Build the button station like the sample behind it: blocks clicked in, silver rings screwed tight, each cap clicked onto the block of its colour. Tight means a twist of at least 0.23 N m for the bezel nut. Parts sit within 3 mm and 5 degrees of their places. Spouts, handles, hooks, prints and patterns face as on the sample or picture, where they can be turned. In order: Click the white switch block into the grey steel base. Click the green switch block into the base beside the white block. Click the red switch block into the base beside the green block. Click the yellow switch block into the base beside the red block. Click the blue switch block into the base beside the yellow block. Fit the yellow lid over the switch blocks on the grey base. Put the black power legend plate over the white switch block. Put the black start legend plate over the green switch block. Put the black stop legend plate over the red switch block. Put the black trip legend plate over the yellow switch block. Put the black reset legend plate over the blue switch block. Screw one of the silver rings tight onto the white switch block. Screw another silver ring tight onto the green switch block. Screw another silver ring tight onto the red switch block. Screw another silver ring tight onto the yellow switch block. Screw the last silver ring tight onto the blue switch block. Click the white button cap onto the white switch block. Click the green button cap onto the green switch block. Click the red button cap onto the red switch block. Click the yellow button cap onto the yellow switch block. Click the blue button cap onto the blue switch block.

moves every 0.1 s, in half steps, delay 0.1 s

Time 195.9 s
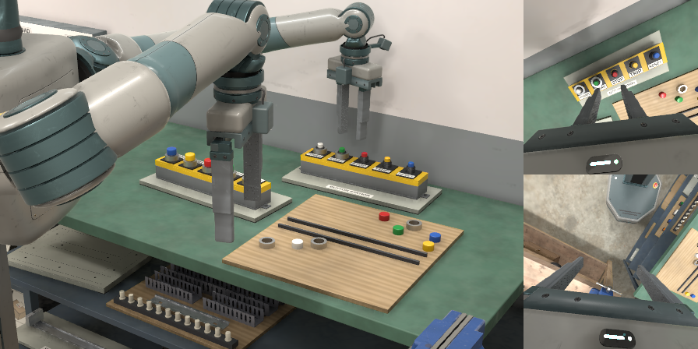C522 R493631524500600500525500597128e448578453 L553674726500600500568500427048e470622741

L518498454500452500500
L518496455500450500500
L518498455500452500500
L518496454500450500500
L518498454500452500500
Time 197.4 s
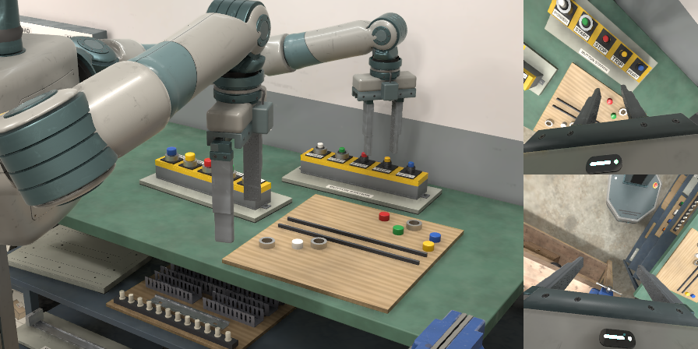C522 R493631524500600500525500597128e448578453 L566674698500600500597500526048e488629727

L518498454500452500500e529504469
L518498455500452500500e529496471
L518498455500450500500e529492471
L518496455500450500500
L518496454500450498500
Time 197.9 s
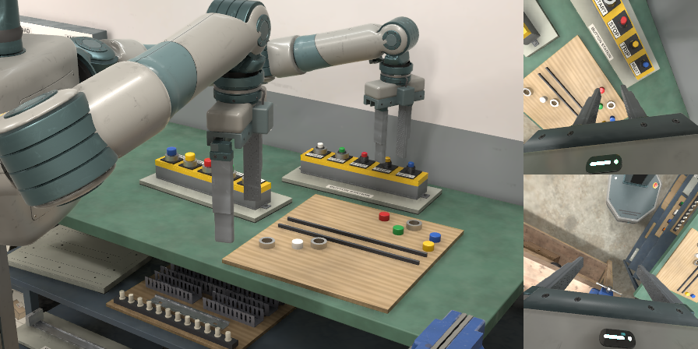C522 R493631524500600500525500597128e448577453 L571674688499600500580501561048e495627720

L518496454500452498500
L518496454500452500500e527496466
L518496454500452500500e529486467
L518498455500450500500
L518500454500450500500
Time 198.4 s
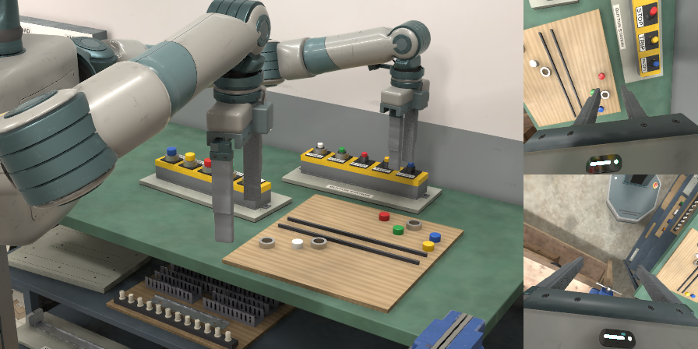C522 R493631524500600500525500597128e448577453 L575674680500600500557500582048e499627715

L516508455500450500500
L516518455500452500500
L516540455500452500500
L516566455500454500500
L513590465500464498500
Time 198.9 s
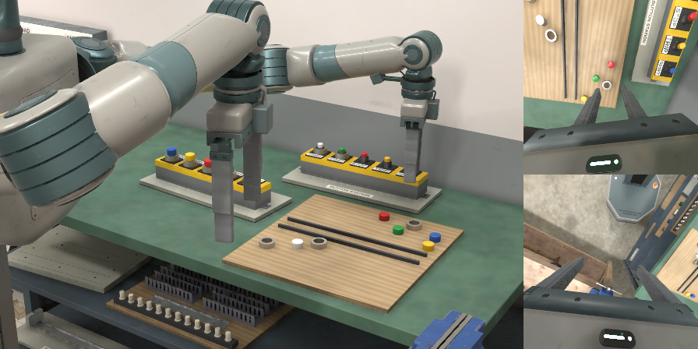C522 R493631524500600500525500597128e448577453 L579678670499600500524500597048e504628708

L510600475500474498500
L503588488
L499566494
L498536498
hold
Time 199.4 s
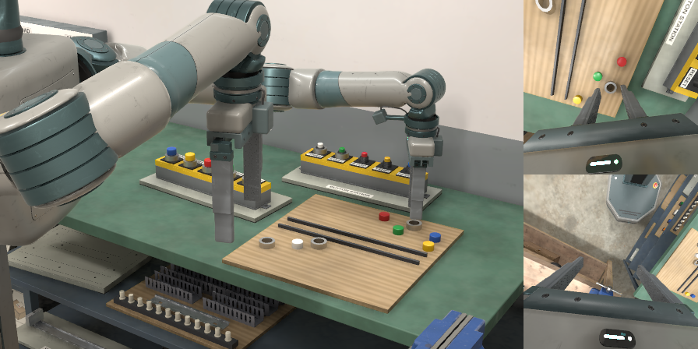C522 R493631524500600500525500597128e448577453 L581697666500600500509500600048e504638704

L498502500
hold
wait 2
L498512498
L498524498
L498532498
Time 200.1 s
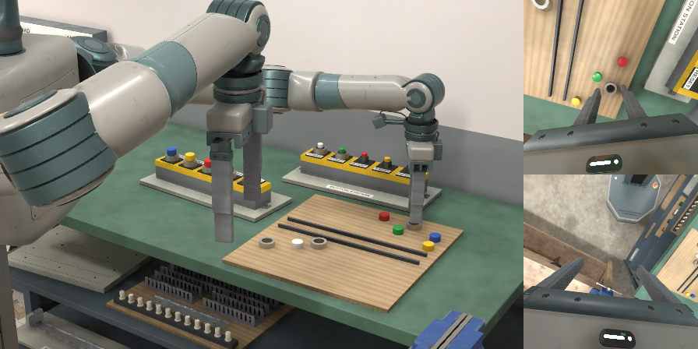C522 R493631524500600500525500597128e448577453 L581698666500600500510500600048e504638704

L498528498
hold
L496508500
hold
L496498500500500500460
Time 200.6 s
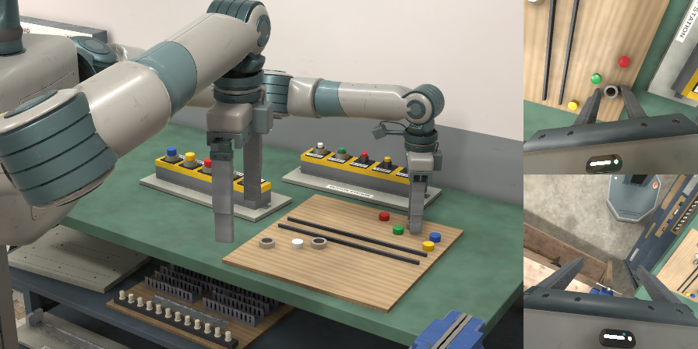C522 R493631524500600500525500597128e448577453 L581703666500600500510500600048e504641703

L498496500500500500460
L498496500500500500466
hold
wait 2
L498478498
L498456500
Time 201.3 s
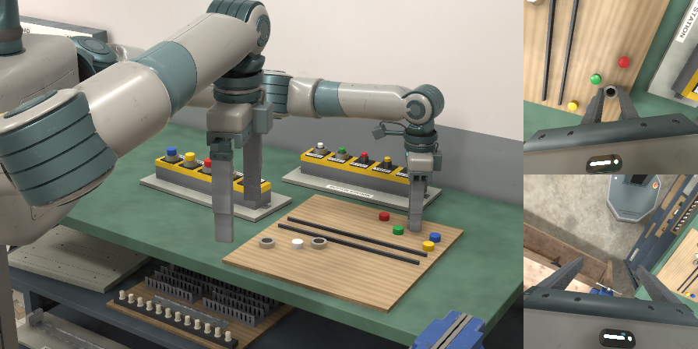C522 R493631524500600500525500597128e448577453 L581703666500600500510500600032e504641703

L498420500500496500500e512462499
L496392504500492500500
L493374511500482500500
L490374521500472500500
L487396529500462502500
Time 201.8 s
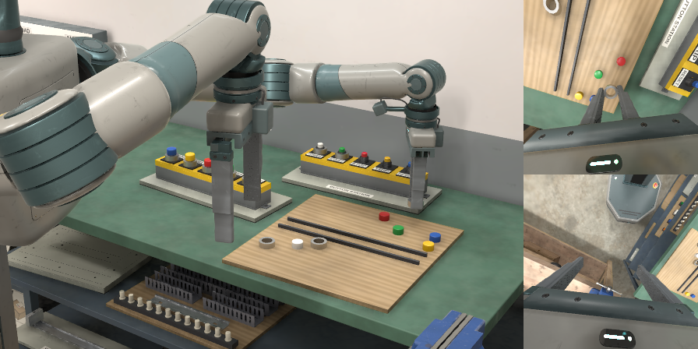C522 R493631524500600500525500597128e448577453 L581685667500600500503500600032e505632705

L485426535502456502500e495462516
L484458539502452500500e490466523
L484478539500450500500e485476527
L484492539500450500500e484490525
L484496539500450500500
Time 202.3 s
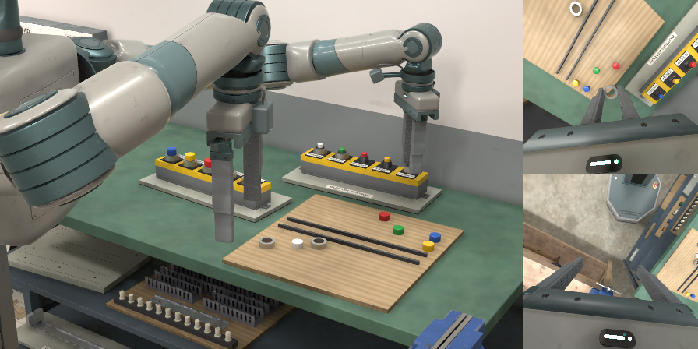C522 R493631524500600500525500597128e448577453 L578673674500600500475500597032e503626710

L484498539500450500500
L484498539500450500500
L483498537500450500500
L482496539500450500500
L484496539500450500500
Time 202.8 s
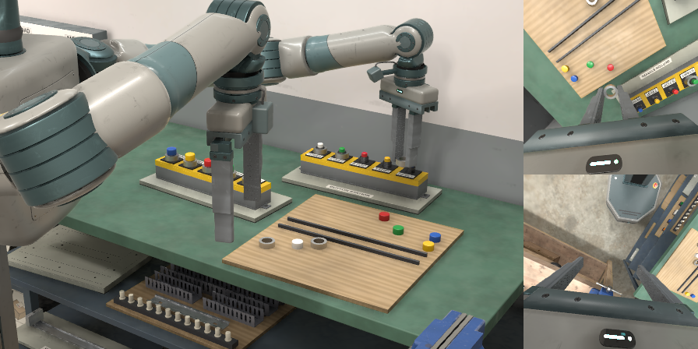C522 R493631524500600500525500597128e448578453 L576673682500600500442500581032e499626715

L484498539500448500500
L484498539500448500500
L485498537500450500500
L485496537500450500500
L484496539500450500500
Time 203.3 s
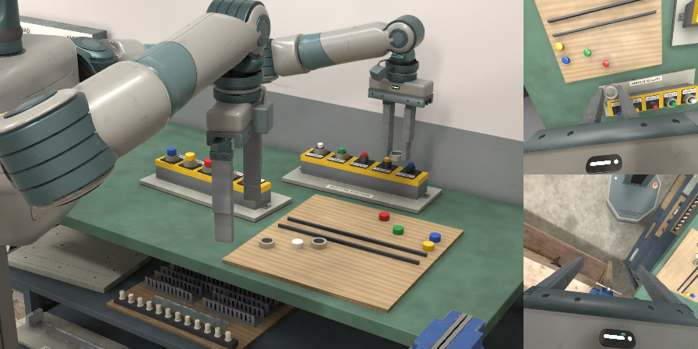C522 R493631524500600500525500597128e448578453 L573673691500600500416500555032e495626720

L485496537502450500500
L484498539502450500500e484494517
L484496539500450500500
L484496539500450500500
L484496539500450500500
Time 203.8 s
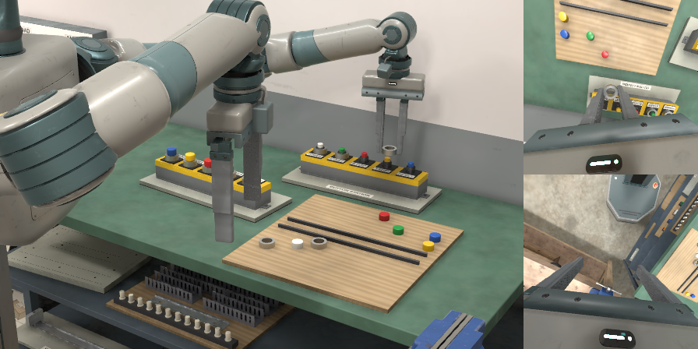C522 R493631524500600500525500597128e448577453 L570673700500600500402500518032e490626725

L485498537500450500500
L485498537500450500500
L484498539500450500500
L482496539502450498500
L482496539502450498500
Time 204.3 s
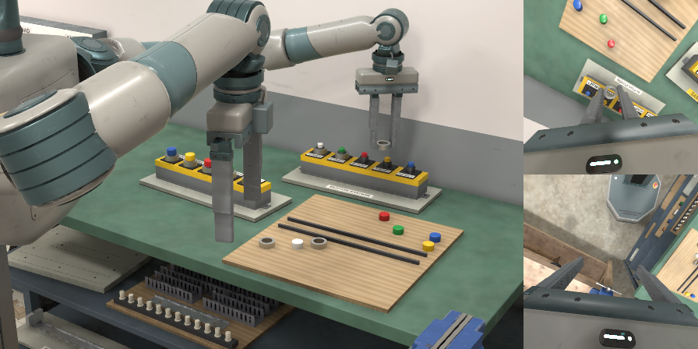C522 R493631524500600500525500597128e448578453 L567673708500600499402499481032e486626729

L483496537502450500500
L484496539500448500500
L485498537500450500500
L484498539500450500500
L484498539500450500500
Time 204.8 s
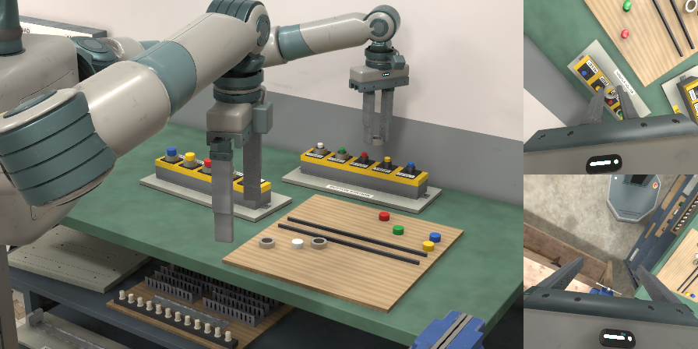C522 R493631524500600500525500597128e448578453 L564673716500600500415500447031e482625732

L484498539500450500500
L485502537500450500500
L485508537500450500500e483496512
L485520537500452500500
L487534533502456498500
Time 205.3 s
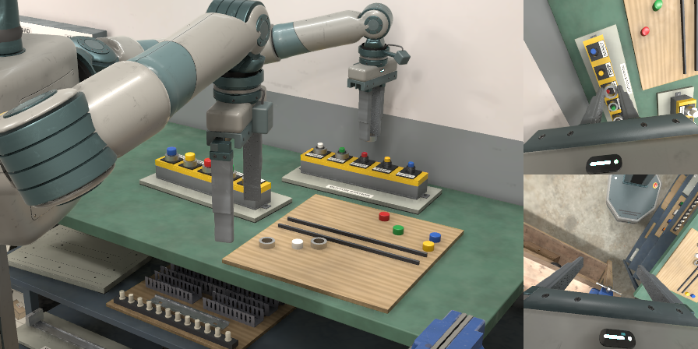C522 R493631524500600500525500597128e448578453 L562674723500600500437499423031e479625734

L490542523500470498500
L493542511500482498500
L496528504500494500500
L496514500
hold
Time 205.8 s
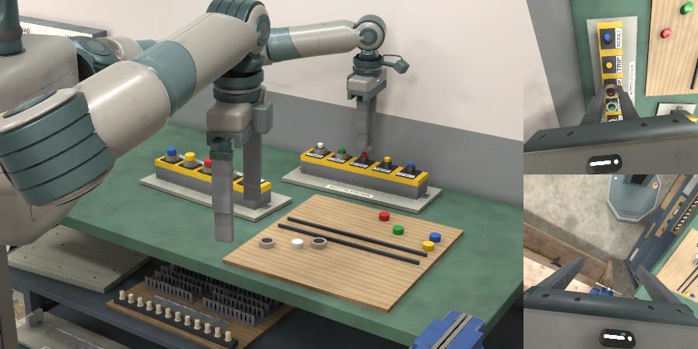C522 R493631524500600500525500597128e448578453 L560682728500600500454500411031e476626737

hold
hold
L498508498
L498520498
L496526498
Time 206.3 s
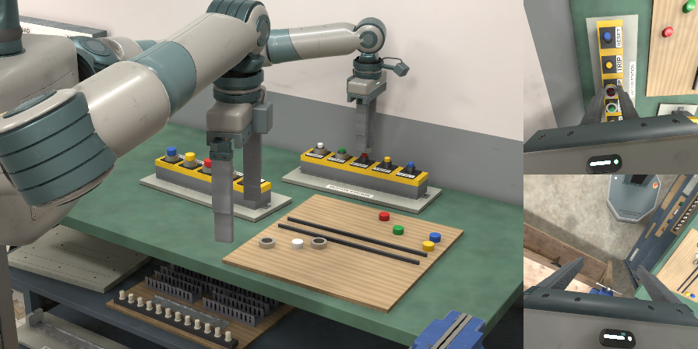C522 R493631524500600500525500597128e448578453 L560683728500600500454500411031e476626737

L496526498
L496520498
L498518500
hold
hold
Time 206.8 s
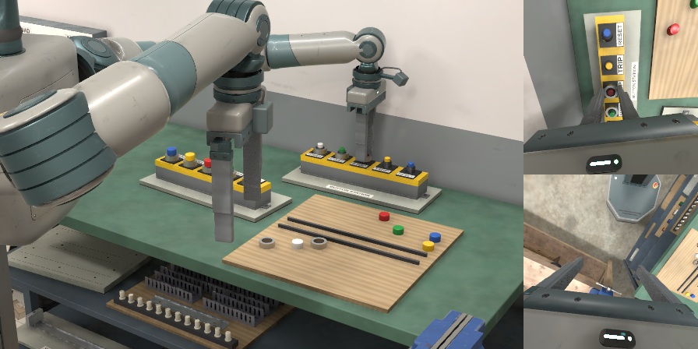C522 R493631524500600500525500597128e448578453 L560688728500600500454500411031e475628737

hold
L496502498500542500500
L496502498500588500500
L496502498500624500500
L496502498500636500500
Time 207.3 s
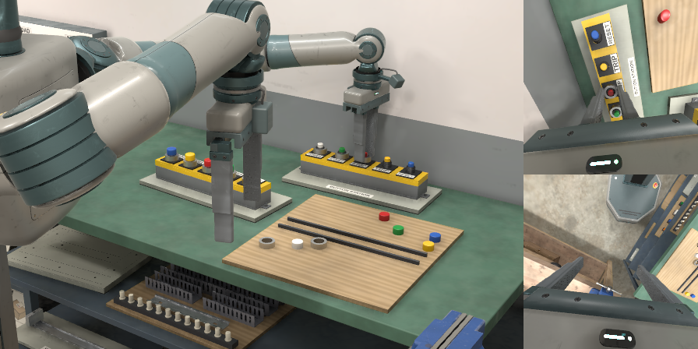C522 R493631524500600500525500597128e448578453 L560689728500600500431500427031e475628737

L496502498500638500500e504494498
L496502498500640500500
L496502498500640500500
L496502498500640500500
L496502498500640500500
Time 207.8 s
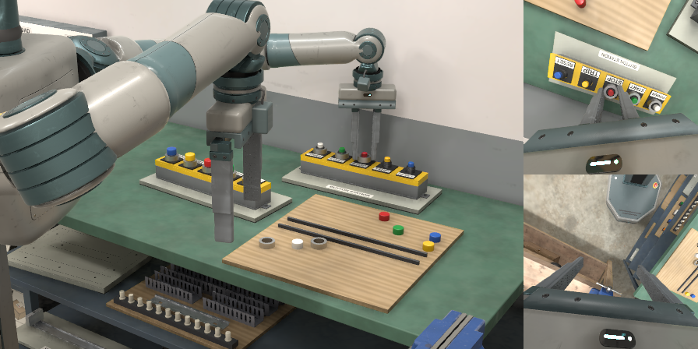C522 R493631524500600500525500597128e448578453 L560689729500600500404500527031e475627737

L496502498500640500500
L496502498500640500500
L496502498500640500500
L496502498500640500500e508498497
L496502498500640500500
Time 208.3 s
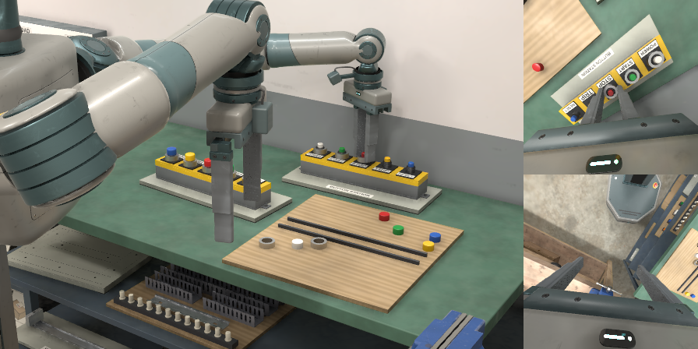C522 R493631524500600500525500597128e448578453 L560689728500600500470500595031e475627737

L496502498500640500500
L496502498500640500500
L496502498500640500500
L496502498500640500500e504494498
L496502498500642500500
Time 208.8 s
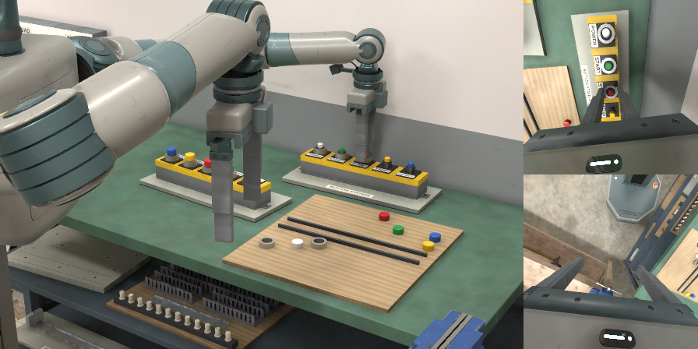C522 R493631524500600500525500597128e448578453 L560689728500600500556500583031e475626737

L496502498500642500500
L496502498500640500500
L496502498500632500500
L496502498500596500500
hold
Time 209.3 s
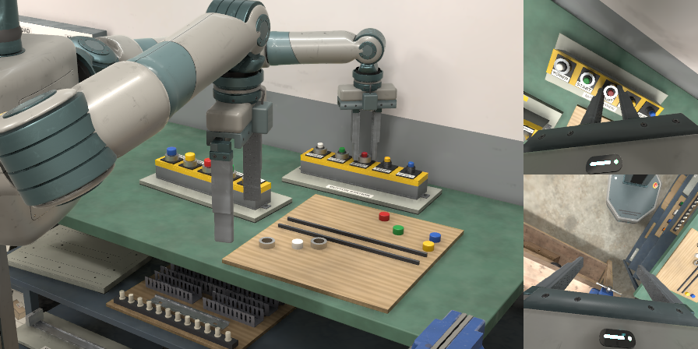C522 R493631524500600500525500597128e448578453 L560689728500600500600500500031e475625737

hold
L496502498500506500500
hold
hold
L498498498
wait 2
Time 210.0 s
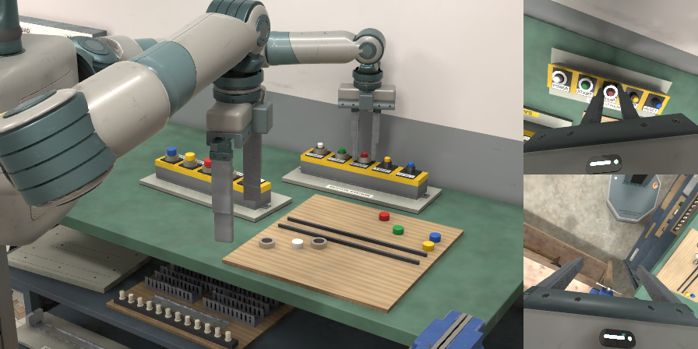C522 R493631524500600500525500597128e448578453 L560689728500600500599500486031e475625737

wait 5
L498498498500500500510
L498498498500500500508
hold
hold
L496496500500490500500
